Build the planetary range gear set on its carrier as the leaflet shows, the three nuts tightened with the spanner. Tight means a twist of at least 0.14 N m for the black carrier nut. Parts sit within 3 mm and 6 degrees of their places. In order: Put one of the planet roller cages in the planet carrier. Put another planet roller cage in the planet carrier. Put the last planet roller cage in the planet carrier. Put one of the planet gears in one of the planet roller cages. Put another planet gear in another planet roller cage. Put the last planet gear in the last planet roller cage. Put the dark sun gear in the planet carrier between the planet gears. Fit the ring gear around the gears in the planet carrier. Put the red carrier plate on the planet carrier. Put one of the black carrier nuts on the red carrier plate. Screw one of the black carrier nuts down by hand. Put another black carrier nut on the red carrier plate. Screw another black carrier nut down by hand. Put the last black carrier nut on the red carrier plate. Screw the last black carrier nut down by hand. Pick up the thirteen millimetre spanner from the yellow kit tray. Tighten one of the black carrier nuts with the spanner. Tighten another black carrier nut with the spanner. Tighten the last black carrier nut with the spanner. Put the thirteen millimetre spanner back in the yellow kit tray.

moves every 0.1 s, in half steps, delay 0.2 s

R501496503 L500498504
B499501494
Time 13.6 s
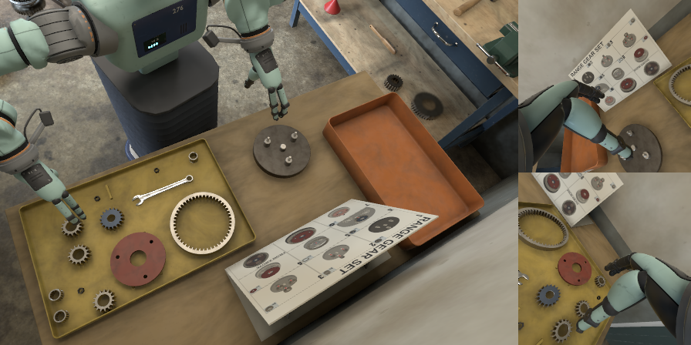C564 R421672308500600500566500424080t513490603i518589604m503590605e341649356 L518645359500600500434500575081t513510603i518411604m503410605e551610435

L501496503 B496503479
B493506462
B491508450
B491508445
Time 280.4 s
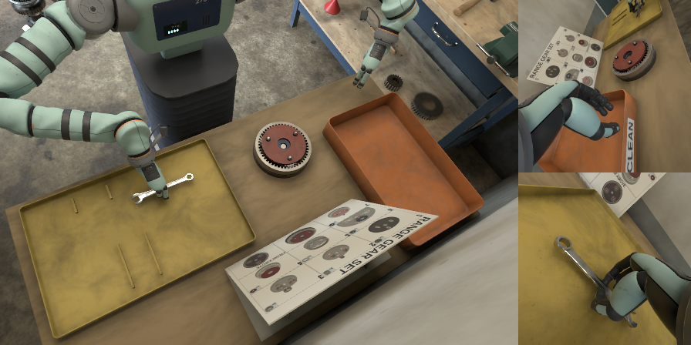C564 R458722334500600500548500412003t515527590i515548591m505538553e374660355 L594682413501600500537500593020t512477604i520445606m506444605e584627503

R500506502
hold
hold
Rt500504499i501496498
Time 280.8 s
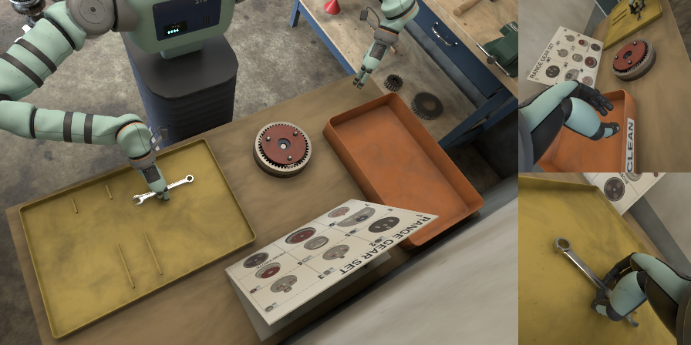C564 R458724334500600500548500412003t515527590i515548591m505538553e374661355 L594682413501600500537500593020t512477604i520445606m506444605e584627503

Rt499500500i500499500
Rt500499500i500501500
Rt501499500i500502500
Rt501498500i500503500
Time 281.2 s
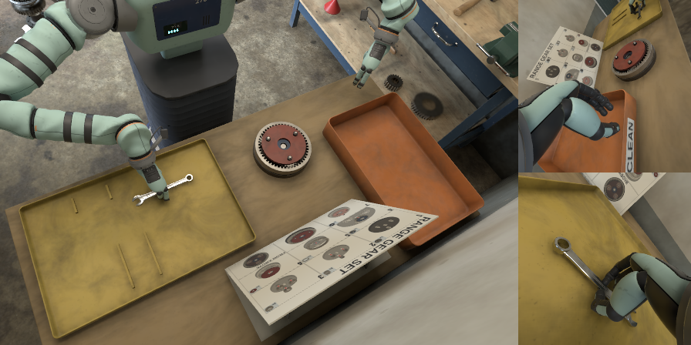C564 R458724334500600500548500412005t514526591i515549591m505538553e374661355 L594682413501600500537500593020t512477604i520445606m506444605e584627503

Rt500497500i499503500
Rt499494500i499507500m500499503
Rt499496500i499508500m500500505
Rt499499500i499507500m500500505
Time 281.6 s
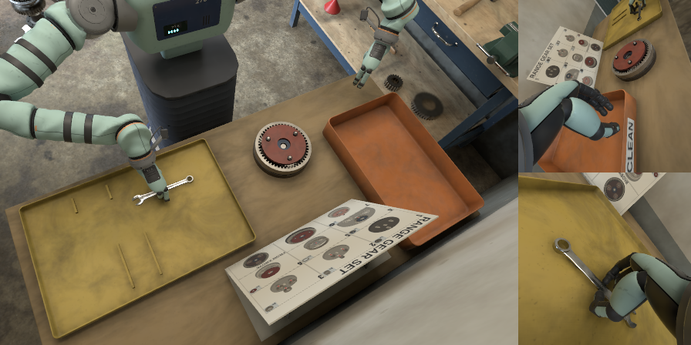C564 R458724334500600500548500412010t515522590i515553591m505537554e374661355 L594682413501600500537500593020t512477604i520445606m506444605e584627503

Rm500500505
Rt500502500m500499504
Rt500501500
R498496502i500500501m500500502
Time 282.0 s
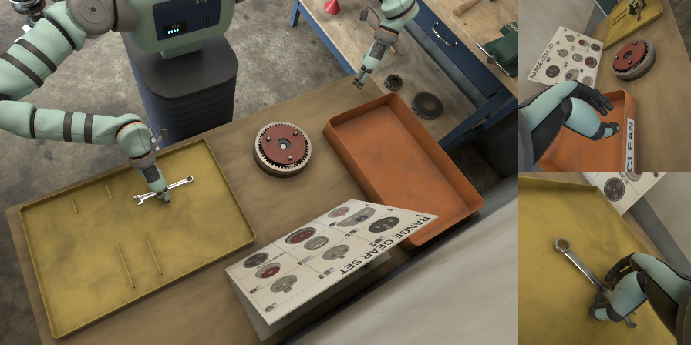C564 R458724334500600500548500412014t514521590i514559591m505537561e374661355 L594682413501600500537500593020t512477604i520445606m506444605e584627503

R498494502
R498484502i500498501
R500470502
R500452502i500498500
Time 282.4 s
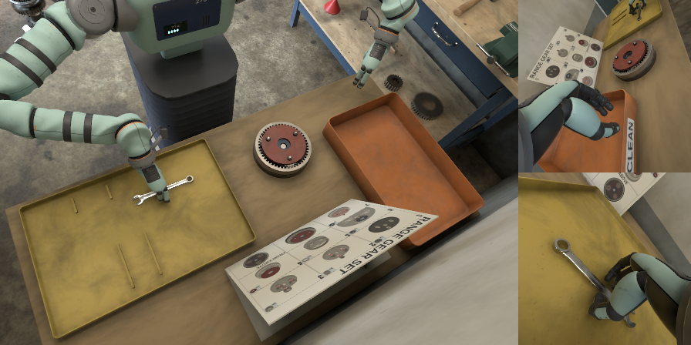C564 R458722334500600500548500412013t514522591i514559592m505537562e373660355 L594682413501600500537500593020t512477604i520445606m506444605e584627503

R498430500
R498416502
R498412502
R500418502
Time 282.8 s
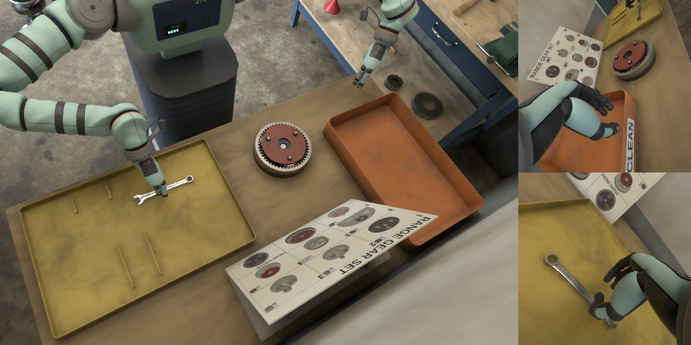C564 R458709334500600500548500412012t514522590i514557592m505537562e372652355 L594682413501600500537500593020t512477604i520445606m506444605e584627503

R500430500
R500448500
R498462502
R498476502
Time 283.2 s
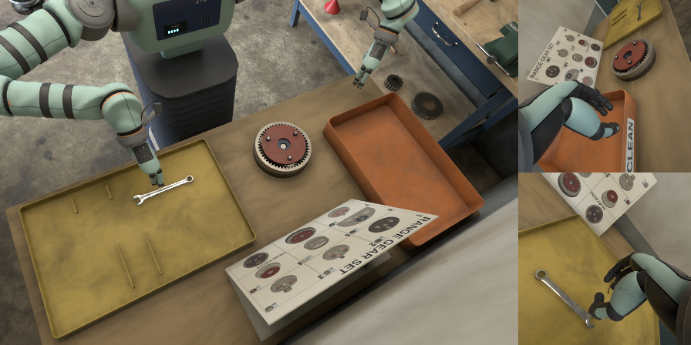C564 R458694334500600500548500412012t514522590i514557592m505537562e372644356 L594682413501600500537500593020t512477604i520445606m506444605e584627503

hold
hold
hold
hold
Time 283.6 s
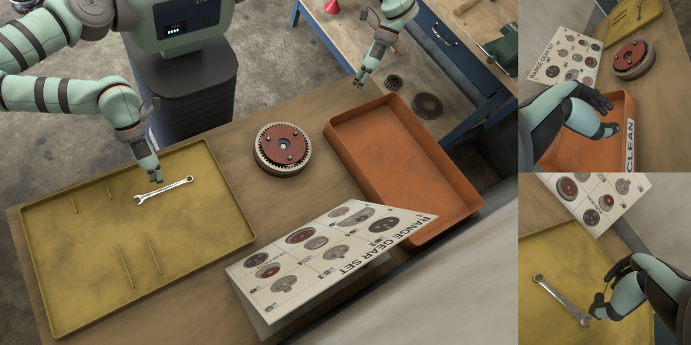C564 R458691334500600500548500412012t514522590i514557592m505537562e371642357 L594682413501600500537500593020t512477604i520445606m506444605e584627503

hold
hold
hold
hold
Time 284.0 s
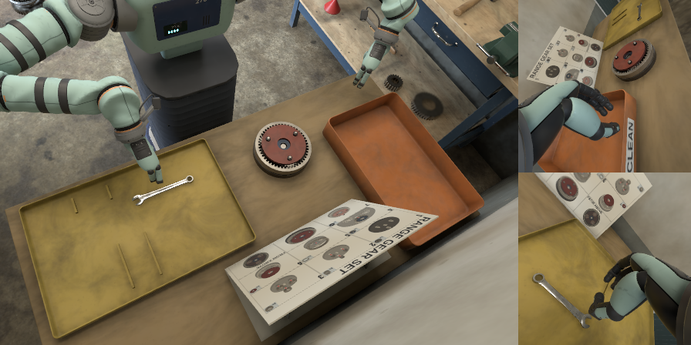C564 R458691334500600500548500412012t514522590i514557592m505537562e372642357 L594682413501600500537500593020t512477604i520445606m506444605e584627503

hold
hold
hold
hold
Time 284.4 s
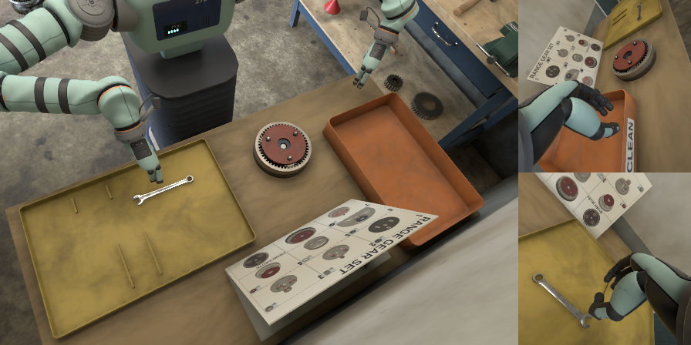C564 R458691334500600500548500412012t514522590i514557592m505537562e372642357 L594682413501600500537500593020t512477604i520445606m506444605e584627503

done
